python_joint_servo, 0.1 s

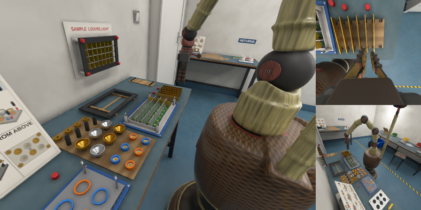R joints 39 9 37 93 1 41 -53, 443 -326 99, 0 2 -100, 23 -97 -1, 13. Torso joints 140. Base. Camera 149 530 412, 41 -76 -50, -86 -50 7
arm.servo_j([0.678, 0.154, 0.651, 1.631, 0.023, 0.708, -0.922])
arm.gripper.move(0.013)
torso.move(0.140)
base.move(0.000, 0.000, 0.000)

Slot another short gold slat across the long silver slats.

arm.servo_j([0.702, 0.214, 0.660, 1.588, 0.011, 0.676, -0.946])
